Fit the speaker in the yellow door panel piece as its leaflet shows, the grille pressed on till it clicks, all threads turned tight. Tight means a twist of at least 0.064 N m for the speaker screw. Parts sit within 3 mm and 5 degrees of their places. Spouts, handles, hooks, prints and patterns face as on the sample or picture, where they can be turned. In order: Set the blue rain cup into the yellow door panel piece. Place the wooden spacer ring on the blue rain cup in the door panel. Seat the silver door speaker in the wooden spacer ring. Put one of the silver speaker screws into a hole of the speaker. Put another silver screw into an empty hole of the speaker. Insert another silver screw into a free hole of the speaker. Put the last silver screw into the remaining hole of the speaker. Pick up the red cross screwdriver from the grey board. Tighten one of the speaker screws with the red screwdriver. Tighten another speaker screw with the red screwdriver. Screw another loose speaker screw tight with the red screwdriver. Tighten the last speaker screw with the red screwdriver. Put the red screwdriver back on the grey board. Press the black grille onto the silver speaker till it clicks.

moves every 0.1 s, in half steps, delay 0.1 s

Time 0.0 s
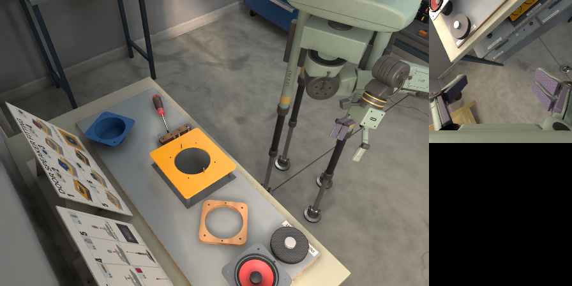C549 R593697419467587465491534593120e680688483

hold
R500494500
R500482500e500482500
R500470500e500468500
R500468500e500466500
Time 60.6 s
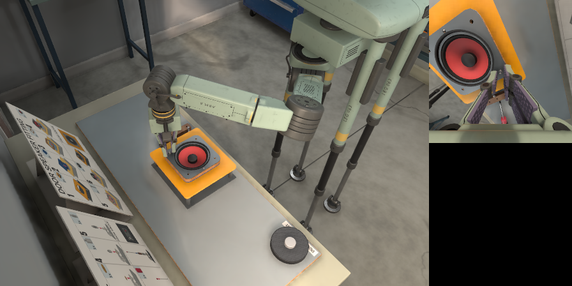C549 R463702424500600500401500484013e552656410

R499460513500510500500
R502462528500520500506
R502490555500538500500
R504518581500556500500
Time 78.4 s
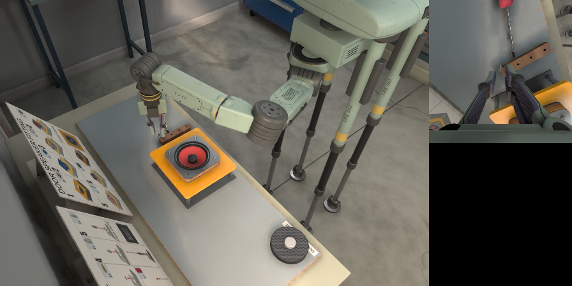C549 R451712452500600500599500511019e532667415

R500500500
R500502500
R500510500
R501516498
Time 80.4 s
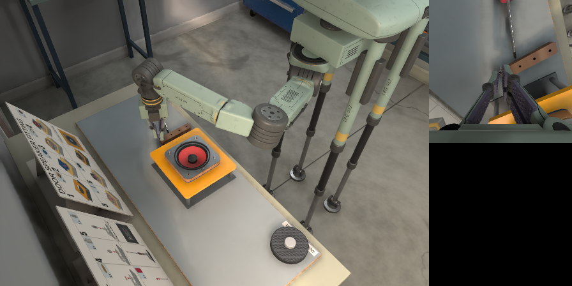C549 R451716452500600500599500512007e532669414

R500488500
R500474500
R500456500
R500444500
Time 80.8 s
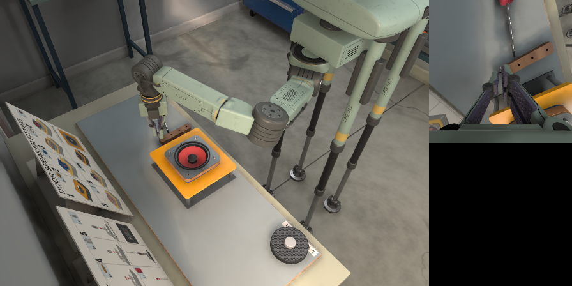C549 R451712452500600500599500512007e532667415

R500426500
R500418497
R509420484500506500500
R520430465500512500500
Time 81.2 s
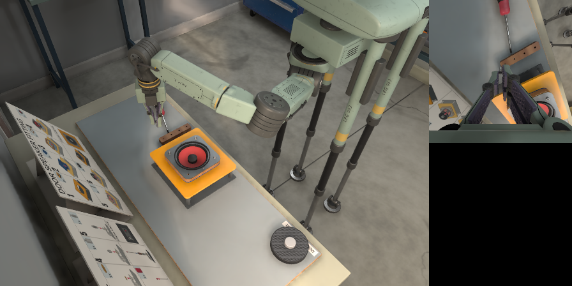C549 R451697452500600500599500511007e532661417

R534460440500518500500
R543486421500524500500
R547502413498526499500e562500472
R549504410498528499500e568490477
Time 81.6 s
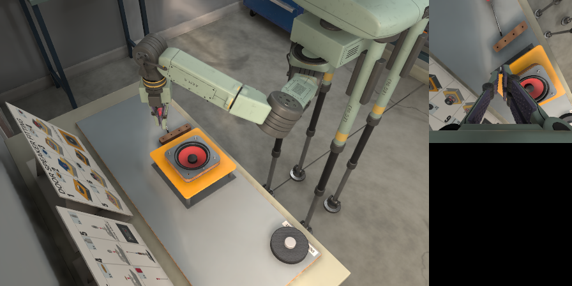C549 R458690438499600500600501497007e539658414

R549502413500528500500e564496479
R549502413500528500500
R547502413500526500500
R549502413498526499500e556492491
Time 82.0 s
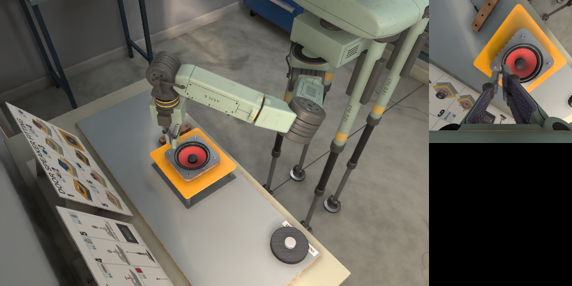C549 R468690420500600500597500477007e552658409

R546504420498526499500e549486495
R540506426500524500500e542498494
R525516453500516500500e525512493
R511522478
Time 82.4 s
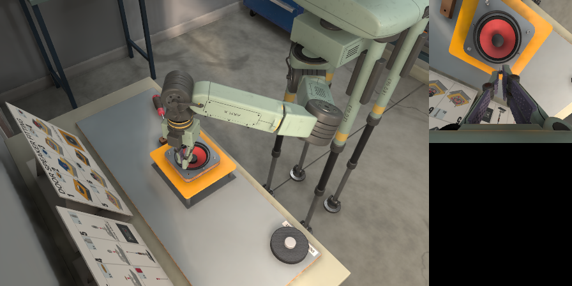C549 R477691404500600500592501460007e563658407

R502516494
hold
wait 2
R502502501
R502504501
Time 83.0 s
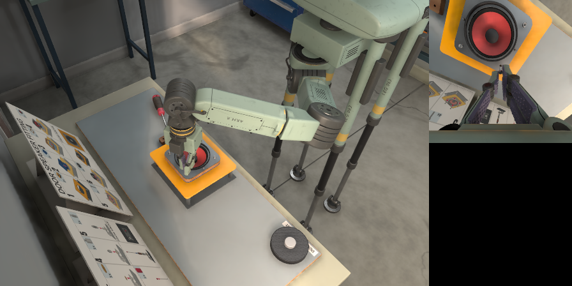C549 R478694402500600500591500459007e564659406

R500506500
R500510500
R500512500
R500512500
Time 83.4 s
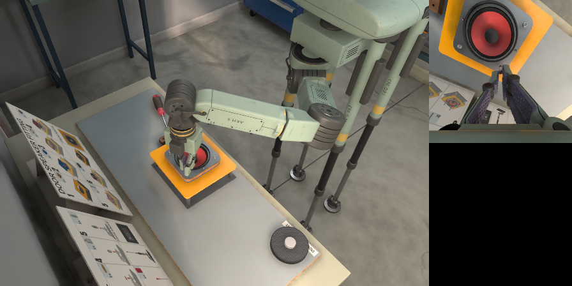C549 R478695402500600500591500459007e565660406

R500510500
R500510500
R500512500
R500512500
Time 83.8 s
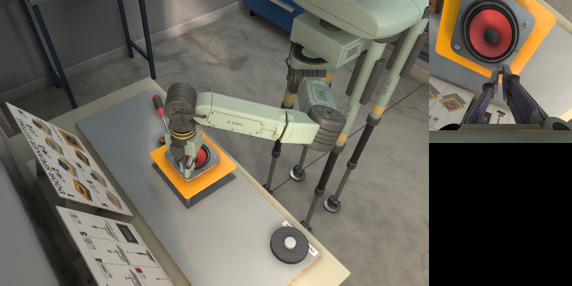C549 R478698402500600500591500459007e565661406

R500512500
R500512500
R501512498
R501512498
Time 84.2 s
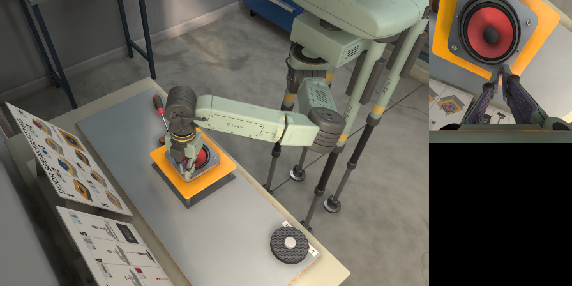C549 R478700402500600500591500459007e565662405

R500508500
hold
hold
R500500500
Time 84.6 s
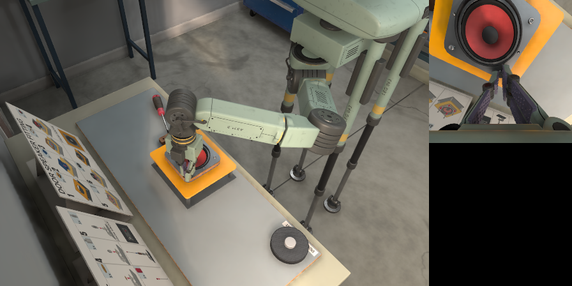C549 R478702402500600500591500459007e566663405

hold
hold
hold
hold
R500500500500500500506
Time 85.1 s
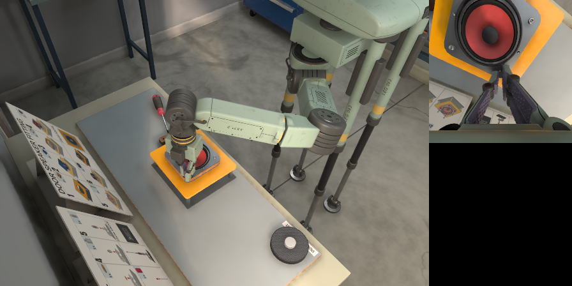C549 R478702402500600500591500459007e566663405

hold
hold
hold
hold
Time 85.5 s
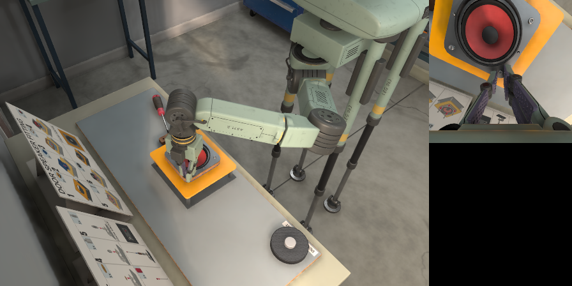C549 R478702402500600500591500459013e566663405

hold
R500486500
R499470502
R496452510499498502500
R493446523497494500537
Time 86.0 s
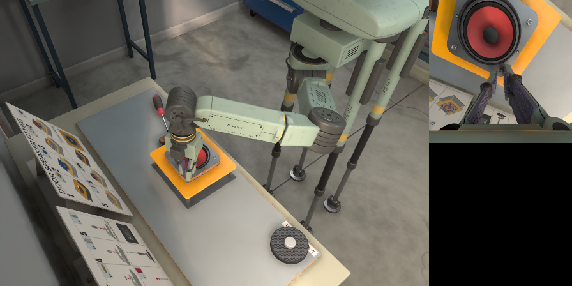C549 R478699402500600500591500459013e565662405

R481466555496486502500
R466494587493480502500
R460510606490476502500
R460512606490476502500
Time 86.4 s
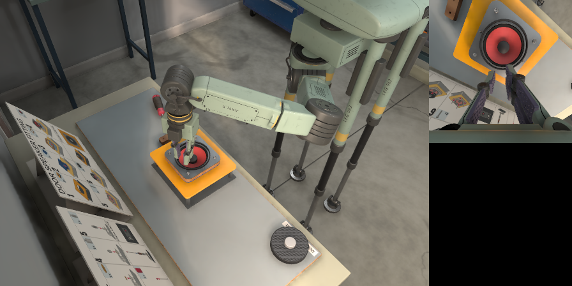C549 R474692413499600496595500467025e562656408

R463512606490476502500
R463512603492476501500
R463510603493476502500
R462510605492474503500
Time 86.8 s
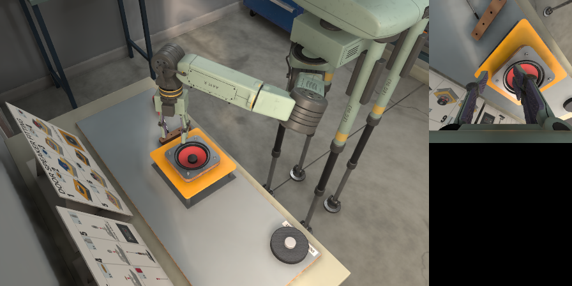C549 R467695435499599488599499484050e551651413

R463510603490476502500e419498535
R462512605490476499500e411506541
R462512605491476498500
R462512605490474499500
